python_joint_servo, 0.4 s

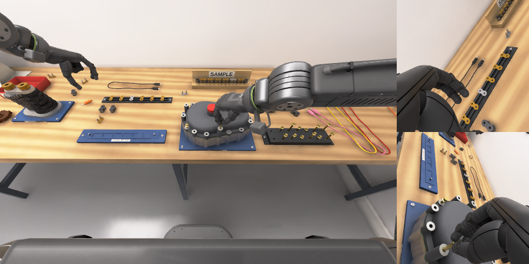R joints 120 52 -115 135 75 -42 36, 417 -72 1018, 11 4 -99, 58 81 9, 0, tips 12 37 104, 20 47 105, 4 46 105, -8 36 47, -18 35 43. L joints 111 73 -97 95 98 -65 0, 543 362 1071, 0 -1 -100, -92 39 0, 46, tips 13 -10 104, 20 -69 105, 5 -68 105, -8 -34 55, -18 -33 50. Torso joints 687. Base. Head 0 53. Camera 128 1 1349, 60 0 -80, 0 -100 0
right.servo_j([2.102, 0.912, -2.002, 2.349, 1.314, -0.729, 0.636])
right.gripper.move(0.000)
right.move_thumb(0.012, 0.037, 0.104)
right.move_index(0.020, 0.047, 0.105)
right.move_middle(0.004, 0.046, 0.105)
right.move_ring(-0.008, 0.036, 0.047)
right.move_little(-0.018, 0.035, 0.043)
left.servo_j([1.932, 1.269, -1.698, 1.659, 1.704, -1.129, -0.002])
left.gripper.move(0.046)
left.move_thumb(0.013, -0.010, 0.104)
left.move_index(0.020, -0.069, 0.105)
left.move_middle(0.005, -0.068, 0.105)
left.move_ring(-0.008, -0.034, 0.055)
left.move_little(-0.018, -0.033, 0.050)
torso.move(0.687)
base.move(0.000, 0.000, 0.000)
head.move(0.002, 0.921)

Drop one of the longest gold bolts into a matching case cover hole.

right.servo_j([2.104, 0.901, -2.033, 2.351, 1.277, -0.707, 0.662])
right.move_thumb(0.013, 0.043, 0.102)
right.move_index(0.019, 0.043, 0.104)
right.move_middle(0.005, 0.043, 0.104)
right.move_ring(-0.008, 0.036, 0.048)
left.servo_j([1.932, 1.268, -1.698, 1.657, 1.705, -1.129, -0.003])
left.move_thumb(0.012, -0.010, 0.104)
left.move_middle(0.005, -0.069, 0.105)
left.move_ring(-0.008, -0.033, 0.055)
left.move_little(-0.018, -0.032, 0.050)
